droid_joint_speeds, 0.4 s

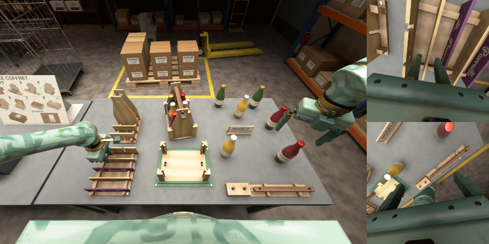R joints 112 78 -116 120 -120 98 -141, 360 -377 309, -1 0 -100, -48 -88 0, 110. L joints 61 59 -97 95 85 -67 -28, 387 353 70, 2 0 -100, -100 0 -2, 28. Torso joints 461. Base. Head 0 52. Camera 106 0 692, 62 0 -78, 0 -100 0

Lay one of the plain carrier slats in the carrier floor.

[0.00, 0.00, 0.00, 0.00, 0.00, 0.00, 0.00, 0.00, -0.06, -0.11, -0.01, -0.14, 0.00, 0.04, -0.03, 0.74, 0.000, 0.000, 0.000, 0.000, 0.00, 0.00]
